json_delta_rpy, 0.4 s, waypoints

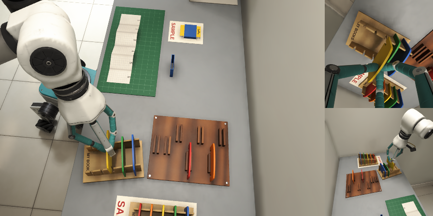R 483 -385 123, 23 -17 -96, 90 41 14, 0, tips 0 -7 197, 4 3 198, -3 4 199. Base. Camera 649 -512 698, -13 42 -90, 94 33 2

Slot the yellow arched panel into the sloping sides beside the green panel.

{"arm": {"position": {"x": -0.2, "y": -0.5, "z": -63.2}, "rotation": {"roll": -0.8, "pitch": -1.0, "yaw": 0.1}, "grip": 0.43, "thumb": {"thumb_x": 0.0, "thumb_y": 38.6, "thumb_z": -20.6}, "index": {"index_x": -47.0, "index_y": -28.4, "index_z": -34.5}, "middle": {"middle_x": 46.2, "middle_y": -28.5, "middle_z": -35.6}}, "base": {"forward": 0.0, "left": 0.1, "turn_left": 0.0}}
